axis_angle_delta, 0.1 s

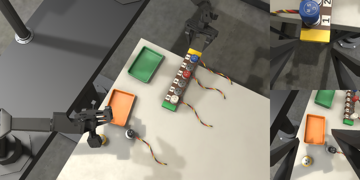R 350 -135 982, -5 60 -80, 81 49 32, 66. L 502 366 829, 12 -50 -86, -99 1 -15, 66. Camera 834 -439 2690, -23 24 -94, 84 54 -7

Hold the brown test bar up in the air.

right position: 0.0 0.0 0.0
left position: -0.2 0.5 0.2; rotation: -0.23 -0.82 -0.53 7.9
